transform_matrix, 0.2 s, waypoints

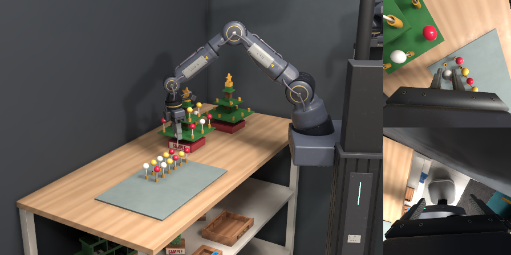R 358 -118 360, 0 0 -100, 0 -100 0, 110. L 50 686 115, -1 -11 -99, -88 -48 6, 23. Base. Camera -2098 464 962, 93 7 -35, 8 -100 0
right matrix: 1.000 0.000 -0.002 0.358 0.000 -1.000 -0.002 -0.118 -0.002 0.002 -1.000 0.360; gripper: 0.110
left matrix: 0.479 -0.878 -0.009 0.050 -0.873 -0.475 -0.106 0.686 0.088 0.059 -0.994 0.115; gripper: 0.023
base: 0.000 0.000 0.000

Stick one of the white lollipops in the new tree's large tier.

right matrix: 1.000 0.000 -0.001 0.358 0.000 -1.000 0.000 -0.119 -0.001 0.000 -1.000 0.360
left matrix: 0.427 -0.904 -0.016 0.080 -0.899 -0.423 -0.112 0.624 0.095 0.063 -0.994 0.182; gripper: 0.022
